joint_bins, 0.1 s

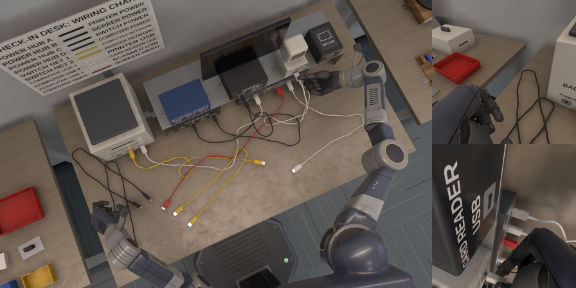R joints 55 72 -86 19 136 -87 71, 589 -429 882, 46 89 6, 6 3 -100, 0, tips 10 34 125, 16 52 126, 6 45 63, -10 43 56, -22 42 51. L joints 2 6 23 120 2 -81 36, 457 330 874, 38 -29 -88, -61 -79 0, 13, tips 17 -27 107, 17 -67 108, 7 -43 74, -10 -40 66, -22 -39 59. Torso joints 538. Base. Camera 302 36 1996, 17 -8 -98, -42 -91 0

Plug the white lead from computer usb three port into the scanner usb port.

127 128 128 127 128 128 128 0 128 128 128 128 128 128 128 128 128 128 128 128 128 128 128 128 128 128 128 128 128 128 36 128 128 128 128 128 128 128 128 128 128 128 128 128 128 128 128 128 128 128
